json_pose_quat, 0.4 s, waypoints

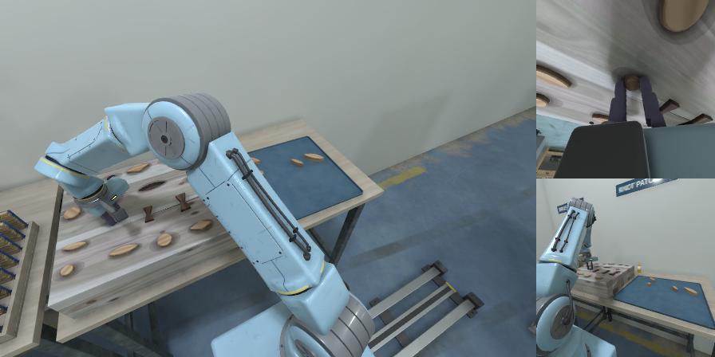R 522 349 114, 1 1 -100, 70 -71 0, 18. Base. Camera 12 148 629, 63 -32 -71, -45 -89 0
{"arm": {"position": [0.522, 0.349, 0.114], "rotation": [0.002, -0.925, -0.380, -0.004], "gripper": 0.018}, "base": [0.000, 0.000, 0.000]}

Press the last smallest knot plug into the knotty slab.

{"arm": {"rotation": [0.004, -0.925, -0.380, -0.003], "gripper": 0.031}}
